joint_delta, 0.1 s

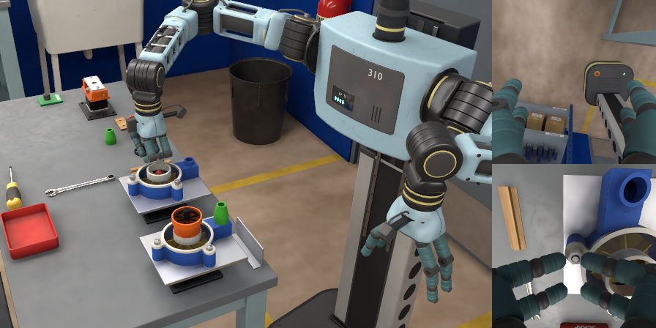R joints 106 69 -114 107 93 -80 -44, 451 -328 944, 0 0 -100, 17 99 0, 13, tips 19 -15 109, 19 14 109, -19 14 109, -19 -15 109. L joints 128 84 -116 124 -80 98 -50, 372 333 1046, 0 0 -100, 0 -100 0, 112, tips 19 66 131, 19 -66 131, -19 -66 131, -19 66 131. Torso joints 707. Base. Camera 1029 686 1682, -55 -64 -54, -77 64 3

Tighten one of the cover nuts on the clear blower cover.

R495500499499497504501501t500500500i500501500m500500500r500500500 L497501498501497496500500 T503 B500500500
